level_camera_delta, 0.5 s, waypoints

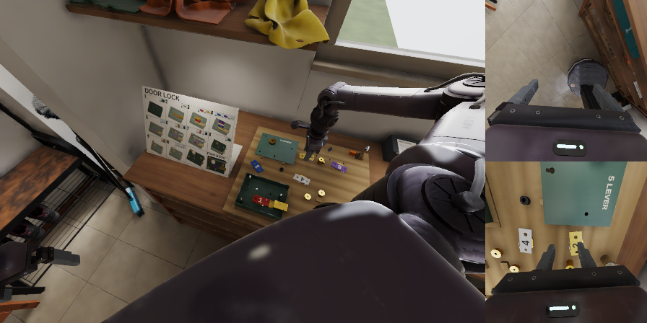R 277 626 469, 0 100 0, 21 1 98, 44. L -409 433 13, 0 100 0, 86 0 50, 110. Base. Head -30 56. Camera 698, 0 83 56, 100 0 0

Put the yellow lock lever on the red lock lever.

R522513521500498499500 L500500500500500500500 B500500500 E500500
